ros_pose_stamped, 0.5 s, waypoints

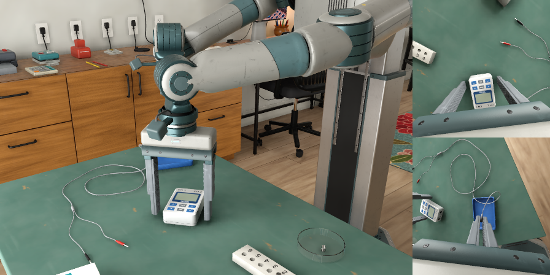R 683 -5 52, 17 25 -95, -52 -80 -30, 8. L 813 227 21, 0 0 -100, 66 -76 0, 92. Camera 1186 802 444, -56 -74 -37, -80 60 -1
right_pose: {position: {x: 0.6835, y: -0.0047, z: 0.0524}, orientation: {x: -0.946, y: 0.284, z: -0.044, w: 0.148}}
right_gripper: {position: 0.0081}
left_pose: {position: {x: 0.8131, y: 0.2265, z: 0.0214}, orientation: {x: 0.937, y: 0.350, z: -0.001, w: 0.000}}
left_gripper: {position: 0.0924}

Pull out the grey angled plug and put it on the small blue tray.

right_pose: {position: {x: 0.6836, y: -0.0049, z: 0.0296}, orientation: {x: -0.946, y: 0.284, z: -0.045, w: 0.148}}
right_gripper: {position: 0.0000}
left_pose: {position: {x: 0.7892, y: 0.2662, z: 0.1081}, orientation: {x: 0.937, y: 0.350, z: -0.003, w: 0.000}}
